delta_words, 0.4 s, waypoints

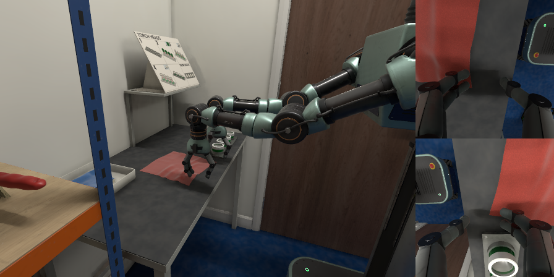R 59 422 946, 8 100 -3, -94 8 34, 52, tips 0 -35 146, 12 34 146, -12 34 147. L -20 423 770, 4 100 0, 94 -4 -34, 52, tips 0 35 146, 12 -34 146, -12 -34 147. Base. Camera 1216, 1 34 94, 100 -3 0

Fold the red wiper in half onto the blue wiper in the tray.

R left 15 up 14 away 18 tipaway 2 tipleft 3 open 1t500500500i500500500m500500500 L left 3 up 16 away 12 tipleft 1 open 1t500500500i500499500m500500500 B499500500
